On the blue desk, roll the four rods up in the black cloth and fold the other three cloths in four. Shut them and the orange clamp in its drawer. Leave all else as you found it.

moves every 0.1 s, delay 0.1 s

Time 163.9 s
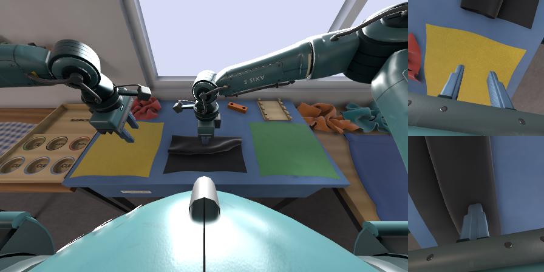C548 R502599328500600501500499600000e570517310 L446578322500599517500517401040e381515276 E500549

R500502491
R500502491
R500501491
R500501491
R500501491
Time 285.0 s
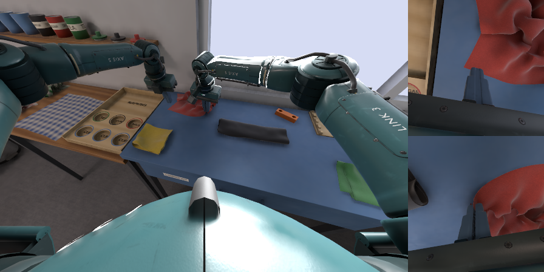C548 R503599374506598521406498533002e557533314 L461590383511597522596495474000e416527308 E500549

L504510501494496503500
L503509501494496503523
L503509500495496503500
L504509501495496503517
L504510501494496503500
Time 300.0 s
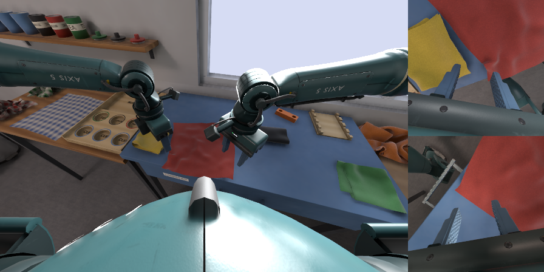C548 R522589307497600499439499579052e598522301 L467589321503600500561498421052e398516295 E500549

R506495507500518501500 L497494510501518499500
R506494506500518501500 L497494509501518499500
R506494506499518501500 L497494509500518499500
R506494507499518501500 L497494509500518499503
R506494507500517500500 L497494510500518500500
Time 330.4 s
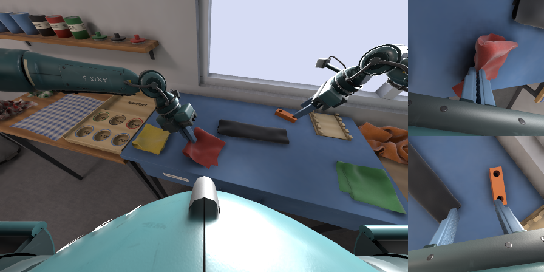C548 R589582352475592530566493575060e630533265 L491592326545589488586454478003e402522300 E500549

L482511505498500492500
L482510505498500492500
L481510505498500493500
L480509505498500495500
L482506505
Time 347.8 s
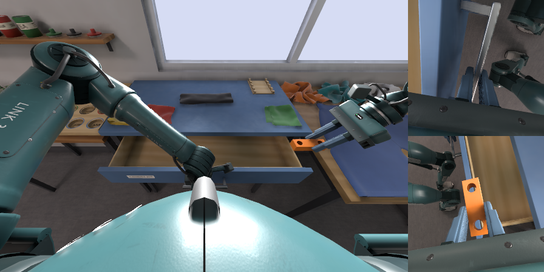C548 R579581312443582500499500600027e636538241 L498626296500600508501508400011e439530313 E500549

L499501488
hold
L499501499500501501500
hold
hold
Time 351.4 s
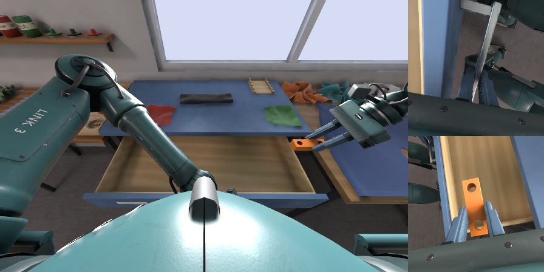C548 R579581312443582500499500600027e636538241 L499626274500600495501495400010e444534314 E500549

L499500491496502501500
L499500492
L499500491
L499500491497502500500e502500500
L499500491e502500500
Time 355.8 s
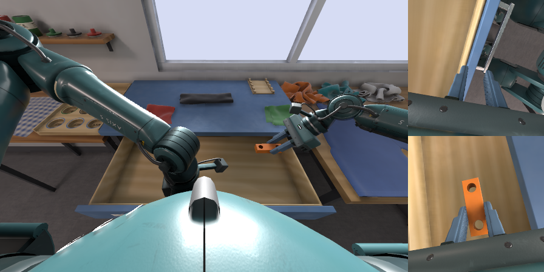C548 R559601323443582500499500600027e632542261 L490601279502599486512486402028e422520308 E500549

R494515503 L479491542502485501500
R494515503 L479491542502486500500
R494515503 L479491542502486500500
R494515503 L479491541502486501500
R494515503 L479491541502485501503e484496488
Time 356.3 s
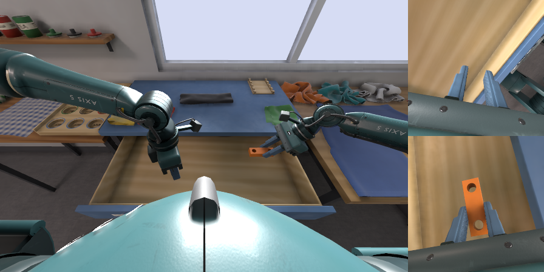C548 R556609324443582500499500600027e630544265 L479596301506599490537488408028e404519300 E500549

R496511502500501500500 L474492537502485500500
R498508500e498501504 L470492533502484499504
R499506500e499500502 L467493530502484499500
R499506501e498500504 L466493530502484499503
R500507500 L466493531502484499500
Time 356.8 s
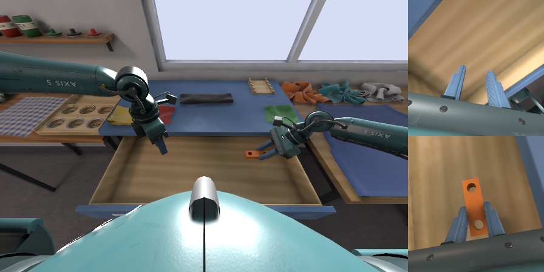C548 R554615325443582500500500600027e629545268 L464592319508599494561490421034e394519292 E500549

R500507500 L467493531502484499503
R500507500 L467493530502484499500
R499507500 L467494530502484499503
R499506500 L466494530502484499500
R499506500 L467493530502484499503
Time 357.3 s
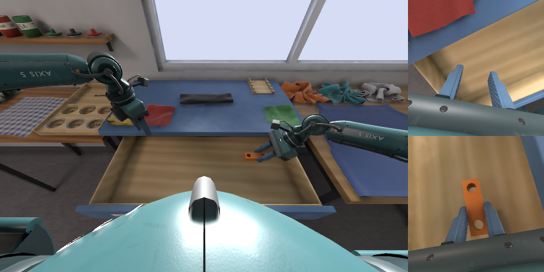C548 R554619325443582500500500600027e628546269 L446588335512599500581491442043e386521285 E500549

R500506501 L467493530502484499500
R500507500 L467494530501485500500e499498498
R500506500 L465497528500486500500e501499501
R500505500 L464500527500487500500e501502502
R500504500 L463503525499488499500e502505504
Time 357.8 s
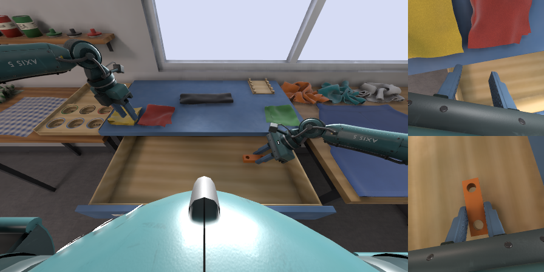C548 R553622325443582500500500600027e627548270 L429585350513599505593490466046e384521283 E500549

R500504500 L463503525499488499500
R500504500 L463503525499488500500
R500504500 L463503525499488500500
R500504500 L463503525499488500500
R500504500 L466503523500489500500
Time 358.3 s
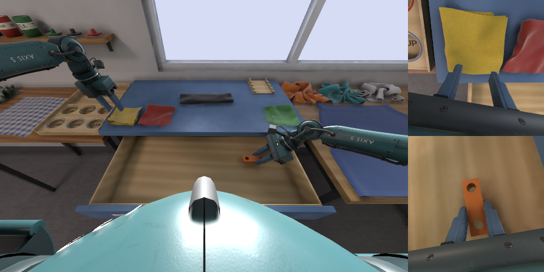C548 R553625325443582500500500600027e627549271 L409586363513599506598488487046e387524287 E500549

L478502515500493500500
R500501500
hold
hold
hold
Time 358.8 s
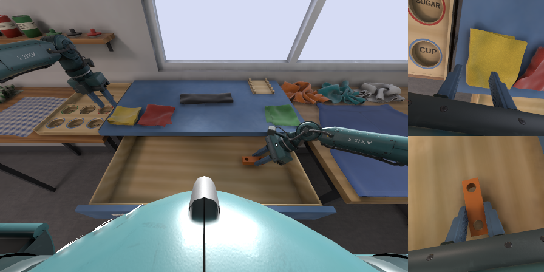C548 R553626325443582500500500600027e627549271 L399587369513599506599487498046e390526291 E500549

hold
L500499500
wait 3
R500500500
R500502500
R500503500
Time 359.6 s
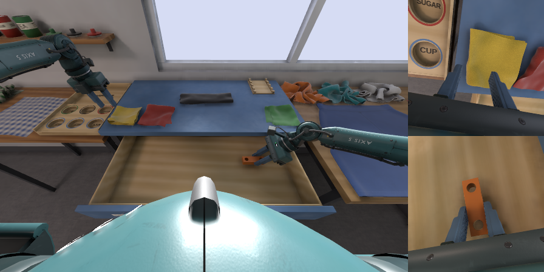C548 R553626325443582500500500600027e627549271 L399587369513599507599487498046e390526291 E500549

R500503500
R500503500
R500503500
R500503500
R500503499
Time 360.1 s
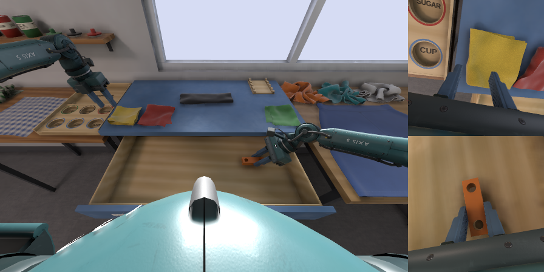C548 R553628325443582500500500600027e627550271 L399587369513599507599487498046e390526291 E500549

R500504499
R500504500
R500503500
R500503500
R500503500
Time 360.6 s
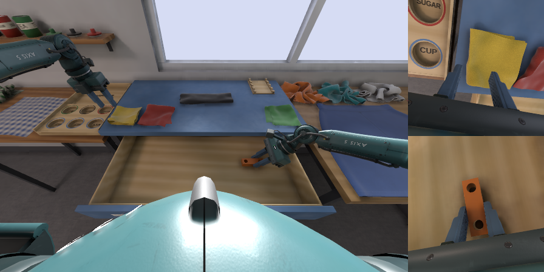C548 R553630325443582500500500600027e626551272 L399587369513599507599487498046e390526291 E500549

R500503500
R500503500
R500503500
R500503500
R500504500
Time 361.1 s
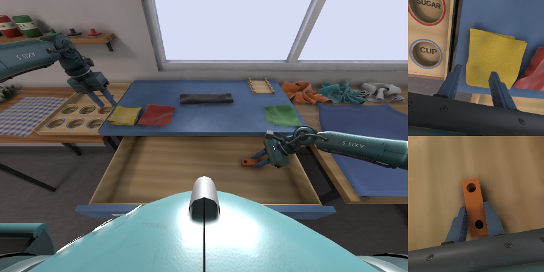C548 R553631325442582500500500600027e626551272 L399587369513599507599487498046e390526291 E500549

R500500500
hold
hold
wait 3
R500500500500500500507 L501502501
R500500500500500500523 L501504501
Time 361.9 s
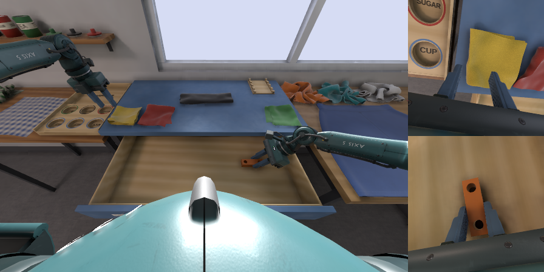C548 R553631325443582500500500600027e626551272 L399587369513599507599487498046e390526291 E500549

R500499500 L501505501
R501498500 L501505501
R501490500 L501505501
R501481500 L501505501
R502476500 L501505500
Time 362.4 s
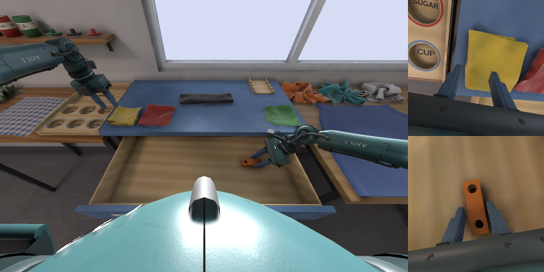C548 R553628325443582500500500600041e626551271 L400590370513599507599487498046e391527292 E500549

R502475500500500499500 L501506500
R502471500499501496500 L501506500
R502467500498502492500 L501507501
R502464500498503490500 L501507501
R503464500498504490500 L501507500
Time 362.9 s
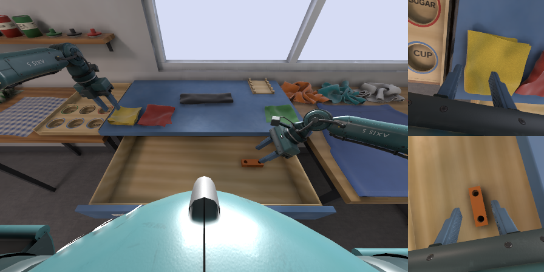C548 R555613325449586500502501600050e628545269 L401593370513599507599487498046e391529292 E500549

R503464499498504490500 L501507500
R504466500497504490500 L501507500
R509475506496509492500e498487506 L500506501
R514485512496515495500 L500504501
R518491514496518496500 L500502500
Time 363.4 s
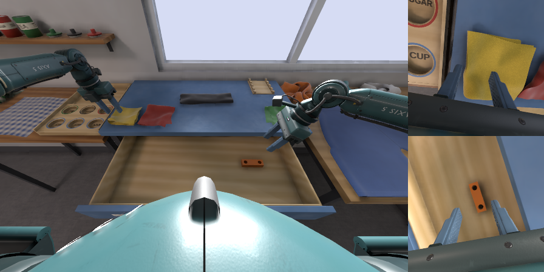C548 R558598327464593501515505599050e628539270 L401597371513599507599487498046e391530293 E500549

R519492515497518497497 L501502500
R519492515497518497500 L500503500
R519492515496518496500 L500503500
R519492514496518496500 L500502500
R519491515497519496500 L500502500
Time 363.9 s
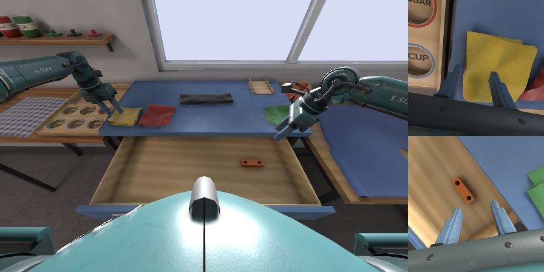C548 R568594334471596505546509588047e628537270 L401598371513599507599487498046e391531293 E500549

R519491515497519496500 L500503500
R518491515496518496500 L500503500
R519491515496518496500 L500503501
R519492514496518496500 L501502500
R519492514497518496500e496492506 L501502500
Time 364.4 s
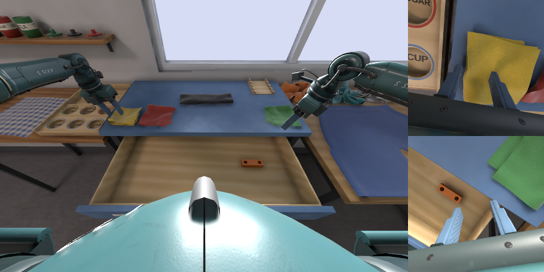C548 R578589342481598507573510567047e627535273 L401599371513599507599487498046e391532293 E500549

R519492516497518497500 L500502500
R519496520497518498500 L500502500
R520500524497518499500 L500502500
R521503527498518500500 L500503500
R521503528498518500500
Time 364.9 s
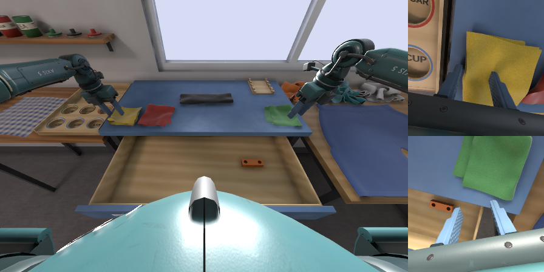C548 R588586352487599506591510539047e623532278 L401600371513599507599487498046e391532293 E500549

R521502528498518500500 L500502500
R521502527498518500500 L500502500
R521502527498518500500 L500503500
R520502526498517500500
R512502516499510500500
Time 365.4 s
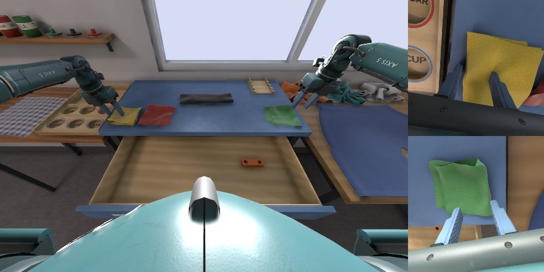C548 R599588367488599506599511507047e616532288 L401601371513599507599487498046e392532293 E500549

R505501506
R501500501501500499500
R500499500
L500501500
hold
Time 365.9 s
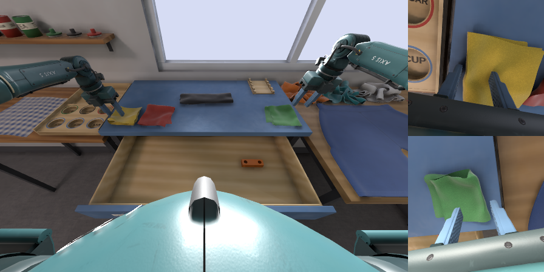C548 R601588370489599507599511501047e613532291 L401601371513599507599487498046e392533293 E500549

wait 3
L501502500
L501504500
L501505501
hold
hold
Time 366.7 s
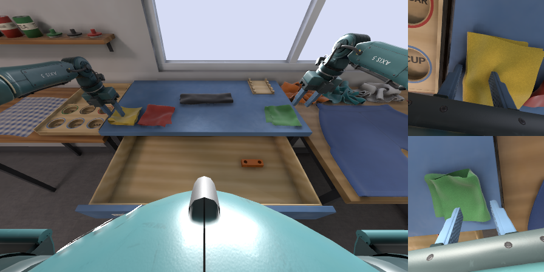C548 R601588370489599507599511501047e613532291 L401602371512599507599488498046e392533294 E500549

L502505500500500499491
L504504500
L507504500500501499484
L510504500
L509503500500500498490
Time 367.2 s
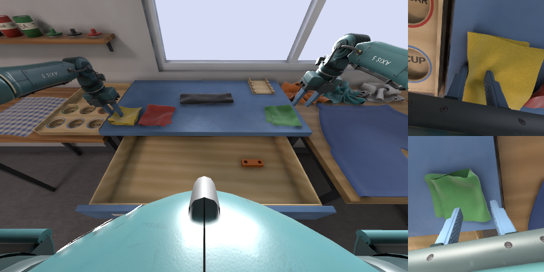C548 R601588370489599507599511501047e613532291 L402602371511599507599489498029e392533294 E500549

L509503500500500498500
L508503501500500499490
L509503501
L507502500500500499494
L505503499500500499495
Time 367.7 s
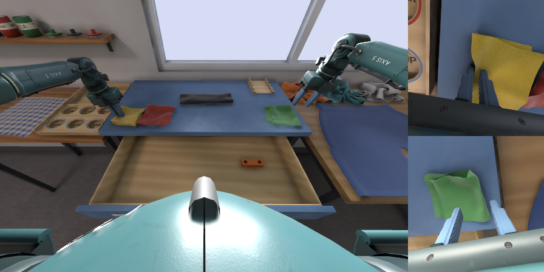C548 R601588370489599507599511501047e613532291 L405602371512599507599488498009e392533294 E500549

L503506499
L501505500
hold
L500503500
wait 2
L500502500
L500500500
hold
L500499500
L499496500
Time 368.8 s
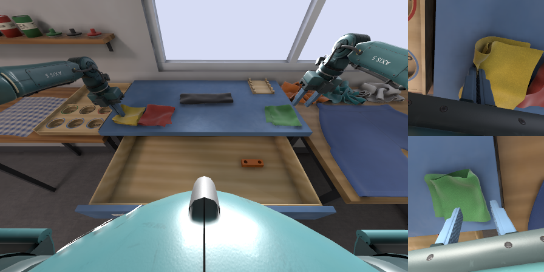C548 R601588370489599507599511501047e613532291 L407602371513599507599487498003e392532294 E500549

L499492500
L500490500
L500490500
L500494500
hold
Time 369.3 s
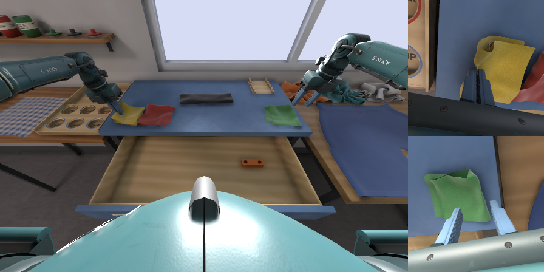C548 R601588370489599507599511501047e613532291 L407598371513599507599487498003e392531294 E500549

L500500500
hold
L500499500
L501493500
L501486500
L501481500
L501481500
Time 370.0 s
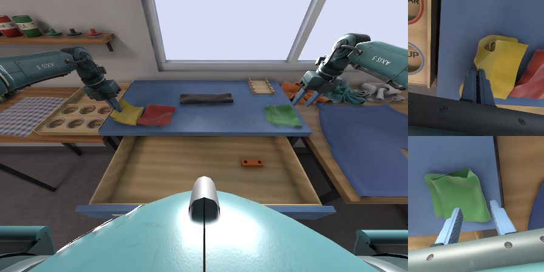C548 R601588370489599507599511501047e613532291 L407594371513599507599487498003e392529293 E500549

L501481500
L501482500
L501489500
L500496500
hold
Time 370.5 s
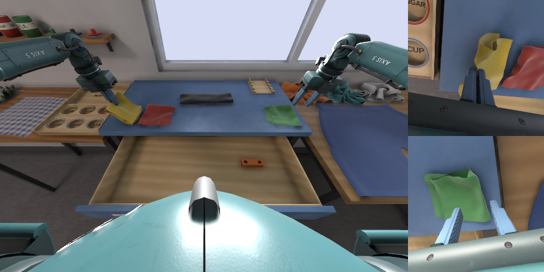C548 R601588370489599507599511501047e613532291 L407586371513599507599487498003e392526293 E500549

hold
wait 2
L501489499
L502478498
L502472498
L503474497
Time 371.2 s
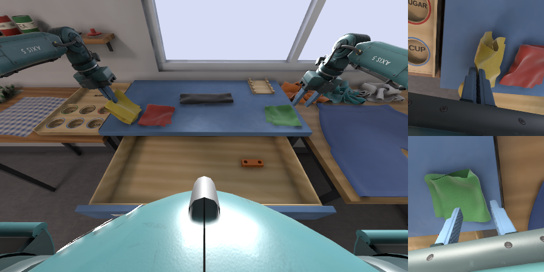C548 R601588370489599507599511501047e613532291 L408581370513599507599487498003e392524292 E500549

L505477493
L507480489
L508482487
L509484486500500501500
L512490479499500502500
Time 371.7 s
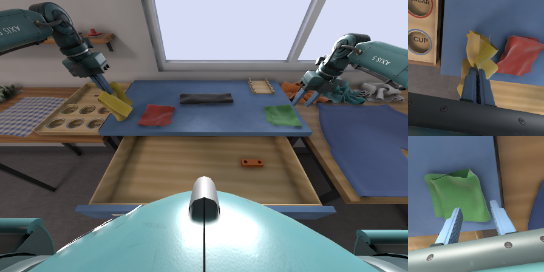C548 R601588370489599507599511501047e613532291 L411570366513599507599487498003e390519289 E500549

L515497471498499503500e489492485
L516501467497499504500e489492483
L516502467498500504500
L516502467498500504500
L516502467497499504500
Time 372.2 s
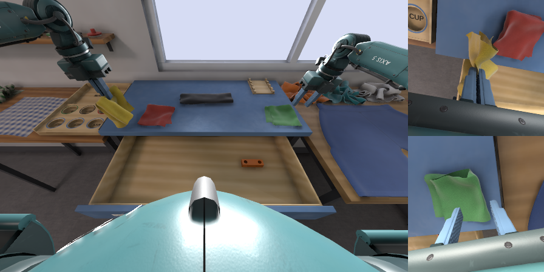C548 R601588370489599507599511501047e613532291 L418568352507600504600493499003e384516281 E500549

L517502466497499505500
L517502467497499504500
L521505472498500502500
L526508478
L530511481
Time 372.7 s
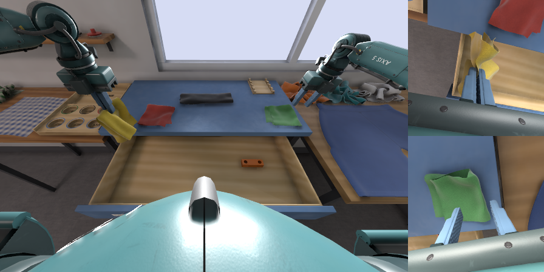C548 R601588370489599507599511501047e613532291 L428569336500600501600500500003e381515276 E500549

L531511481500500500500e506495506
L530511481e507494507
L529510481e508495508
L529511481
L530511481
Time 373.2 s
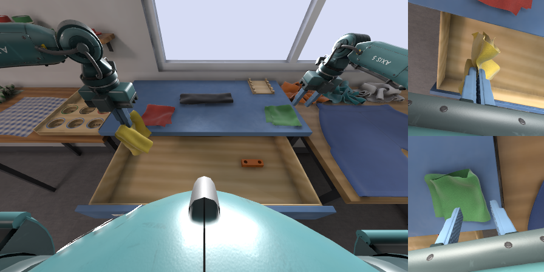C548 R601588370489599507599510501047e613532291 L443575326500600501600500500003e384513280 E500549

R500500500 L530511481
L530511481
L529511480
L529511481
L528511483e520494516
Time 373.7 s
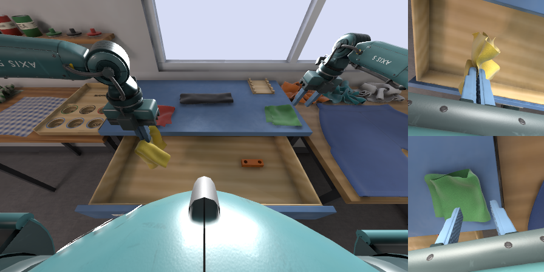C548 R601588370489599507599510501047e613532291 L459580316500600500600500500003e391511287 E500549

L527512485
L527512487
L527512487
L526511486
L526511486
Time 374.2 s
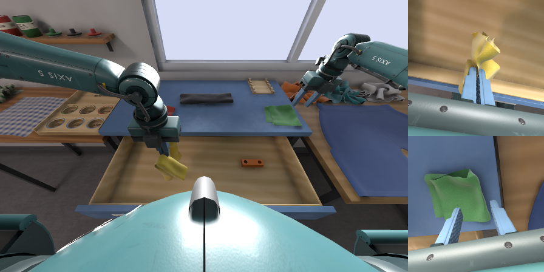C548 R601588370489599507599510501047e613532291 L473587308500600500600500500003e403510296 E500549

L527512487
L526512488
L523509491e526499511
L520507495
L518506497
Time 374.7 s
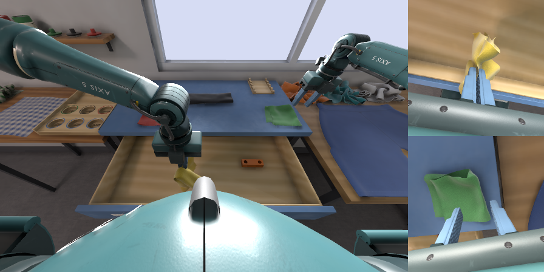C548 R601588370489599507599510501047e613532291 L487592302500600500600500500003e417510304 E500549

L517506498
L511503499
hold
hold
hold
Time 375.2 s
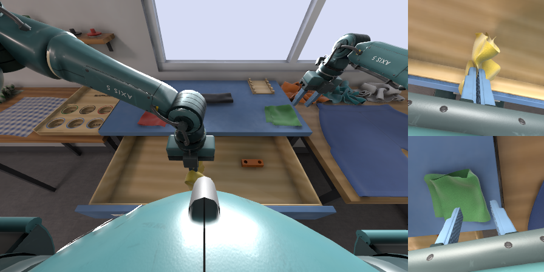C548 R601588370489599507599511501047e613532291 L493595301500600500600500500003e424511306 E500549

hold
hold
hold
hold
hold
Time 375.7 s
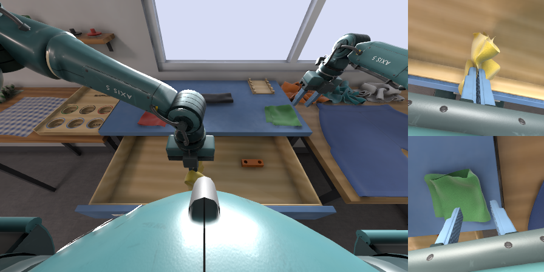C548 R601588370489599507599511501047e613532291 L493595301500600500600500500003e424511306 E500549

hold
hold
hold
hold
hold
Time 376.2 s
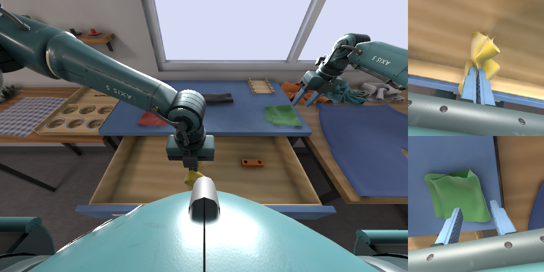C548 R601588370489599507599511501047e613532291 L493595301500600500600500500003e424511306 E500549

hold
hold
hold
hold
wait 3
L500506499
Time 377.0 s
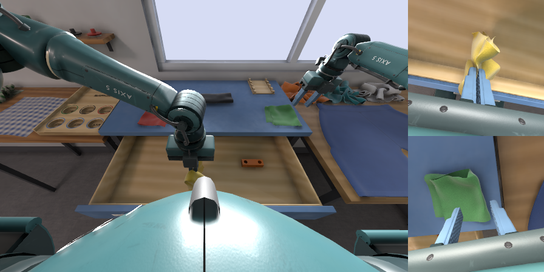C548 R601588370489599507599511501047e613532291 L493595301500600500600500500003e424511306 E500549

L499512497
L499515496
L498513497
L492510499
L484507499
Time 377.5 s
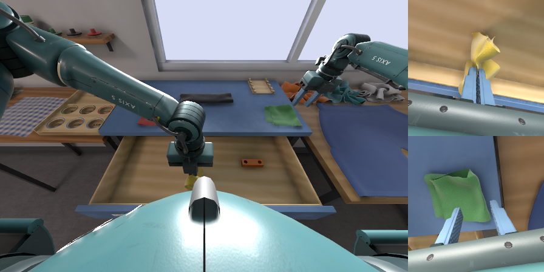C548 R601588370489599507599511501047e613532291 L493600300500600500600500500003e425514307 E500549

L480506500
L480506500
L480506500
L480505499
L480505499500500498500e479501491
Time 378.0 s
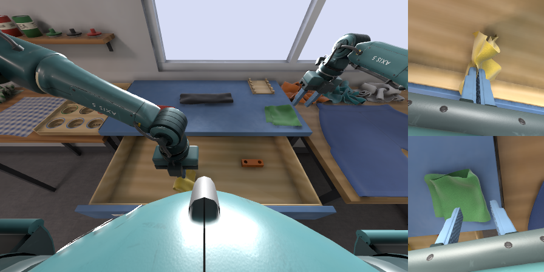C548 R601588370489599507599511501047e613532291 L482604300500600500600500500003e416515305 E500549

L479505500500500497500
L478506500500500497500
L478506500500500497500
L478506500500500497500
L479506500500500497500
